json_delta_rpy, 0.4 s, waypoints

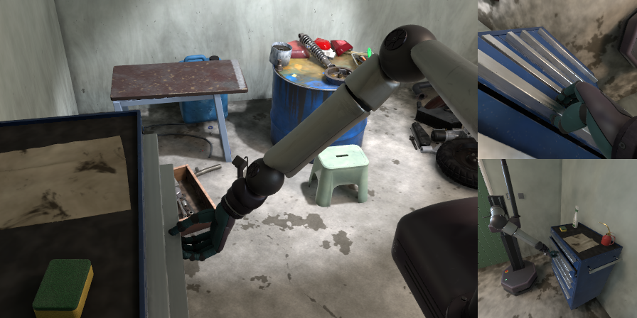R 440 481 826, -1 99 -17, 0 -17 -99, 13, tips 15 33 124, 21 63 125, 5 60 125, -13 66 121, -28 64 109. Camera -349 480 1593, 80 -13 -59, -17 -99 0

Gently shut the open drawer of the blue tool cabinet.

{"arm": {"position": {"x": 0.9, "y": 21.5, "z": -0.1}, "rotation": {"roll": -0.3, "pitch": 0.1, "yaw": -0.8}, "grip": 0.00, "thumb": {"thumb_x": 3.3, "thumb_y": 29.9, "thumb_z": -13.4}, "index": {"index_x": -0.5, "index_y": -14.9, "index_z": -5.1}, "middle": {"middle_x": 0.1, "middle_y": -7.9, "middle_z": -3.8}, "ring": {"ring_x": 0.4, "ring_y": -4.8, "ring_z": -1.7}, "little": {"little_x": 1.6, "little_y": -2.7, "little_z": -0.1}}}
